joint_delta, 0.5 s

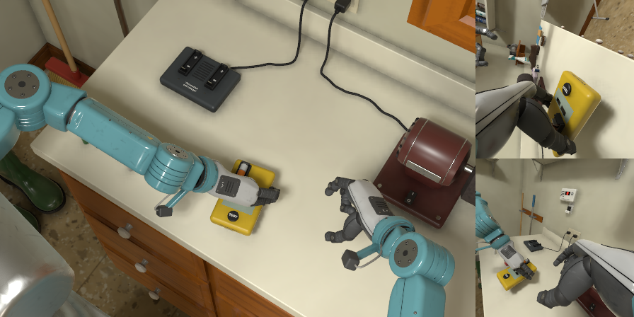R joints -51 106 63 97 139 -53 -15, 486 -289 229, -13 51 -85, 85 51 17, 40, tips 15 9 124, 15 84 125, 6 43 75. L joints 94 8 -99 95 45 -51 16, 513 -103 66, 52 10 -85, -19 98 0, 83, tips 14 3 125, 21 -99 126, 4 -92 126. Torso joints 310. Camera 38 -444 1308, 37 28 -89, 55 -83 -3

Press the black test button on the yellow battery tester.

R517473502477505449479501t500500500i500500500m500500499 L443466503474408415629485t502461498i499513502m500510499
